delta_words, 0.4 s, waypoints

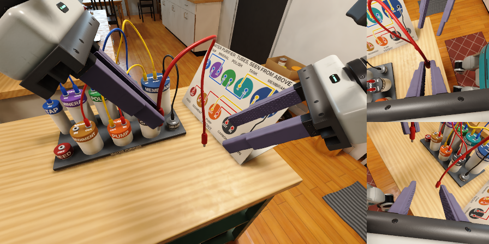R 93 223 213, -68 70 24, 33 0 95, 56. L -47 169 198, 53 84 14, 25 0 -97, 13. Base. Head 0 43. Camera 508, 0 68 73, 100 0 0

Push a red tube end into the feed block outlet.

R right 0 tipaway 0 L right 0 tipaway 0 close 12 B500500625
